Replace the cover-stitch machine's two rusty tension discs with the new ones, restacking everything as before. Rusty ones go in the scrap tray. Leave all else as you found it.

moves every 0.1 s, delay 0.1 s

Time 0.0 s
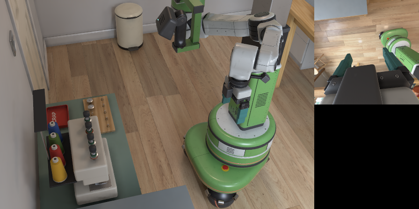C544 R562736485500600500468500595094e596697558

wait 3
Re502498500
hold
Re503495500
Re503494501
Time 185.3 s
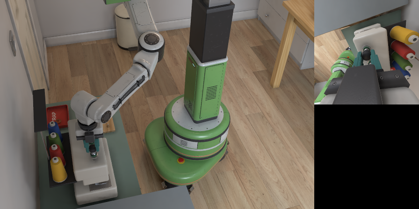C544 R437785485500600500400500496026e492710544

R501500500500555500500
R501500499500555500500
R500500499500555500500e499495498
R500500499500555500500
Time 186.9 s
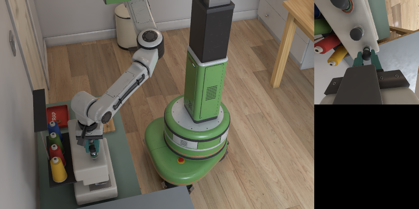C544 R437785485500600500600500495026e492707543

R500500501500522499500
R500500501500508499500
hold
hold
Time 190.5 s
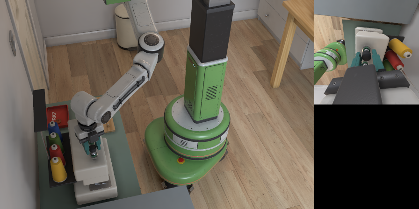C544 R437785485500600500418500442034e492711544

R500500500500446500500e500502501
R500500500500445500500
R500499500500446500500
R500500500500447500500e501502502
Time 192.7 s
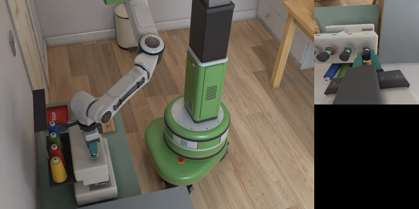C544 R437785485500600500531500405025e492714545

R501500499500551500500e500496499
R501500499500552500500
R501500499500552500500
R501500499500552500500e501495499
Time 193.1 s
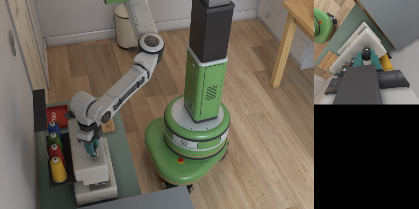C544 R437785485500600500457500409025e492712545

R501500499500552500500
R501500499500552500500
R501500499500552500500e501496500
R501500499500552500500
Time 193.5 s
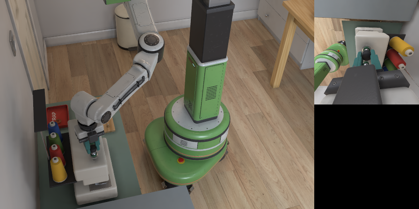C544 R437785485500600500407500464025e492711544

R501500499500552500500
R501500498500552500500e499498499
R501500498500552500500
R501500498500552500500e500496499
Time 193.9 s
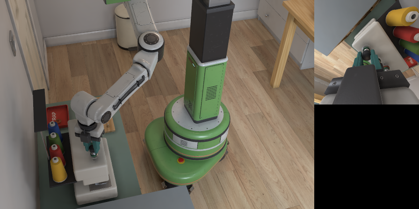C544 R437785485500600500408500539025e492710544

R501500498500552500500
R501500498500552500500
R501500498500552500500e499497499
R501500498500552500500
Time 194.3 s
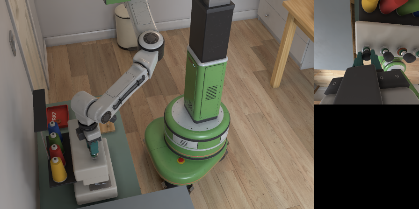C544 R437785485500600500460500592025e492709544

R500500498500552500500
R500500498500552500500e499497499
R500500498500552500500
R500500499500551500500
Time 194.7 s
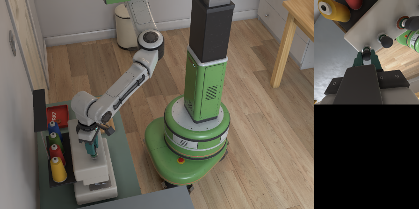C544 R437785485500600500535500594025e492708543

R500500499500545500500e499497499
R500500499500536500500
R500500499500521499500
hold
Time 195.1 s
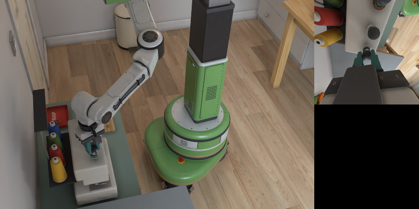C544 R437785485500600500581500559025e492707543

R500500499500503500500
hold
hold
R500500499500501500510
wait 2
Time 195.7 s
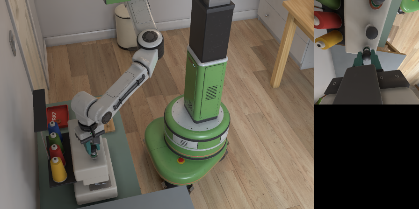C544 R437785485500600500583500556025e492707543

hold
hold
hold
hold
hold
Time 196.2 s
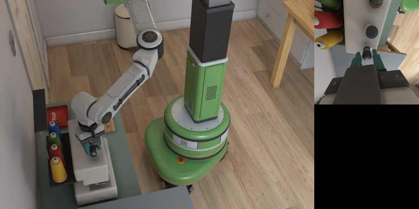C544 R437785484500600500583500556035e492707543

R500494500
R500487501
R500479503
R498474508
R495477520
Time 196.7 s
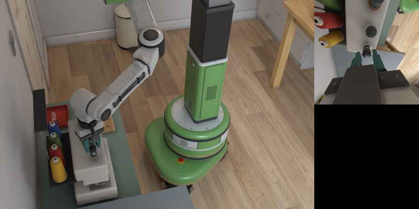C544 R437781485500600500583500556035e493705543

R492484531e515489503
R489490542e517491505
R488493549e517494506
R489496547
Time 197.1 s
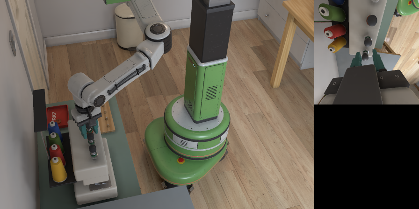C544 R434773497500600500583500556035e500700545

R490498540
R493507528
R495515517
R498517507
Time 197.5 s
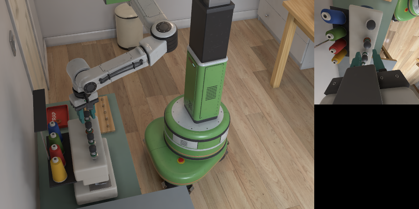C544 R430773514500600499583500556035e505700547

R500514502
R500509501
R500503500
hold
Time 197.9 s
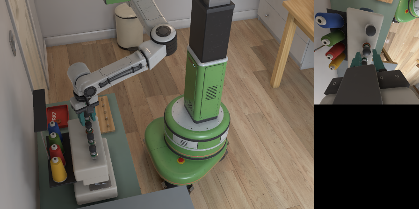C544 R429779516500600500583500556035e504704547

hold
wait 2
R500502500
R500505501
R500510501
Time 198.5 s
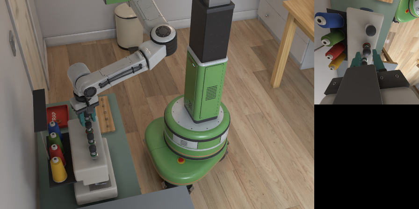C544 R429779516500600500583500556035e504704547

R500513500
R500512500e497502499
R500508501e498500499
R500503500e499501500
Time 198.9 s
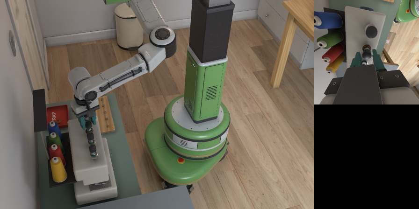C544 R429784516500600500583500556035e503706547

hold
R500500500
hold
R500500500500500500465
R500499500
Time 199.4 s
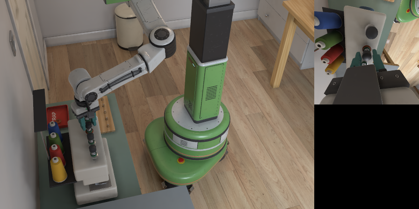C544 R429785516500600500583500556035e503707547

hold
hold
hold
hold
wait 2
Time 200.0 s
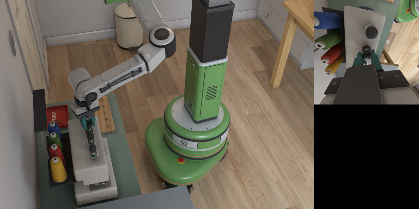C544 R429785516500600500583500556026e503707547

hold
hold
R500500500500486500500
R500500500500471500500
R500499500500458500500
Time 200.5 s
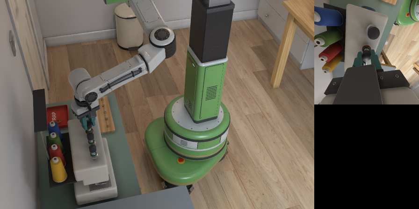C544 R429785516500600500575500566025e503707547

R500499500500451500500e501506502
R500499500500448500500
R499499500500448500500
R499499500500447500500e501508503
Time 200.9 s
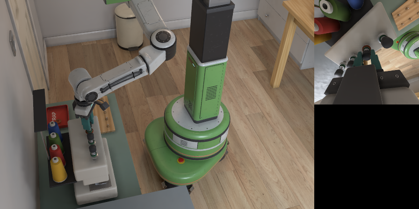C544 R429785516500600500514500599025e504710548

R499499500500447500500
R499499500500447500500
R499499500500447500500e499510503
R499498500500448500500
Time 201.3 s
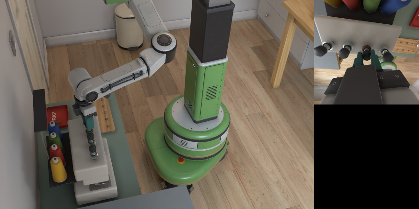C544 R429785516500600500440500580025e504715550

R499498500500448500500
R499498500500447500500e499511504
R499498500500447500500
R499498500500447500500
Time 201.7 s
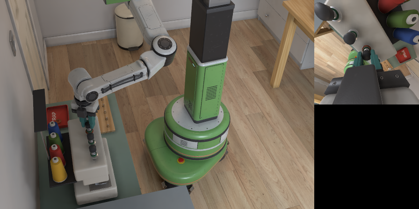C544 R429785516500600500401500516025e504719552

R499498499500448500500e497512504
R499498499500448500500
R499498499499447500500
R499497499500447500500e497512505
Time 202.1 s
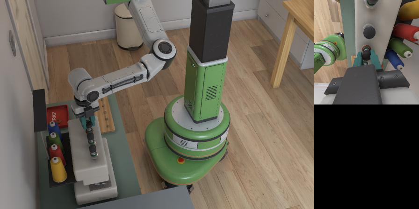C544 R429785516500600500418500442025e503725554

R500497499500447500500
R500497499500447500500
R500497499500449500500e495513506
R500497499500455500500
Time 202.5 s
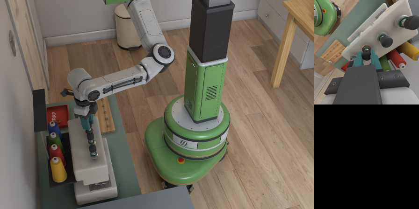C544 R429785516500600500482500402025e501732557

R500497500500464500500
R500497500500479500500
hold
hold
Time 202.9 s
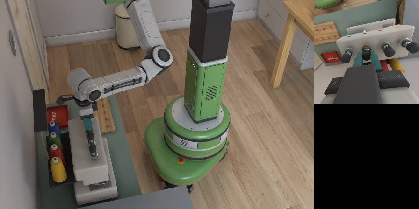C544 R429785516500600500525500403025e499736559

R500497500500500500500
R500497500500500500510
R500497500500500500509
hold
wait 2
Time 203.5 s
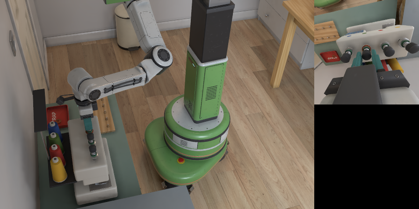C544 R429784516500600500525500403034e499736559

hold
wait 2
R500500500500514500500e503493496
R500500500500530500500
R501500500500542500500
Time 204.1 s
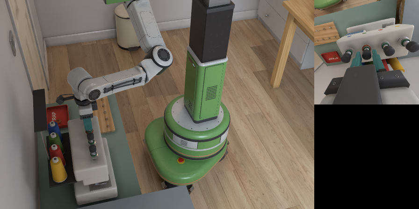C544 R429784516500600500518500402034e500735558

R500500500500549500500e505485493
R500499500500553500500
R500499500500554500500e505483493
R500500500500553500500
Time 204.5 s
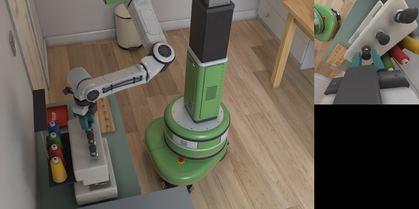C544 R429784516500600500451500413034e502729555

R500500500500553500500
R500500501501554500500e503485494
R500500500500554500500
R500500500500553500500
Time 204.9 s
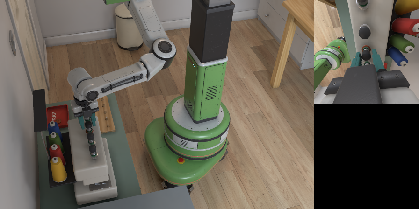C544 R429785516500600500404500473034e503723553

R500500501500553500500e501487495
R500499500500554500500
R500499500500554500500
R500500500500554500500e500489496
